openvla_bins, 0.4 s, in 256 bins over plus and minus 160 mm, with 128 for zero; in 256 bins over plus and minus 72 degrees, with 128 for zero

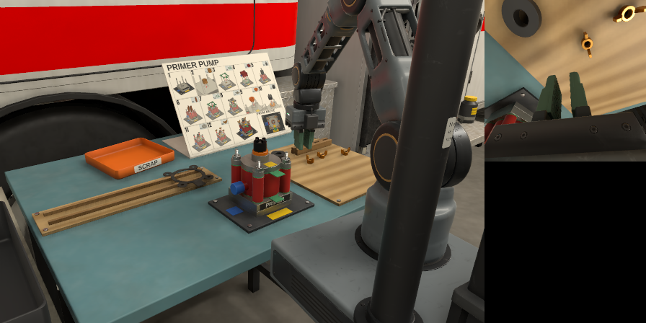R 169 -50 1114, -1 92 40, 96 -9 25, 16. Base. Camera 466, 1 -92 -39

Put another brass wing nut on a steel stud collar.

148 137 159 128 117 123 43 128 128 128
